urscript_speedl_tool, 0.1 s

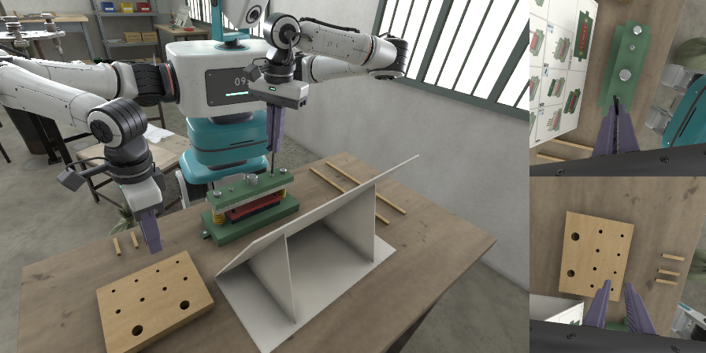R -211 431 371, -1 100 0, -59 0 81, 25. L 36 329 600, 0 100 0, -84 0 54, 4. Base. Camera 539, 2 58 82, 100 -4 0

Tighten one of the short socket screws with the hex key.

speedl(in_tool([0.000, 0.000, 0.000, 0.00, 0.00, 0.00]), a=5) # right
rq_move(204) # right
speedl(in_tool([0.006, 0.009, 0.005, -0.01, -0.03, -2.16]), a=5) # left
rq_move(255) # left
set_base([0.000, 0.000, 0.00])
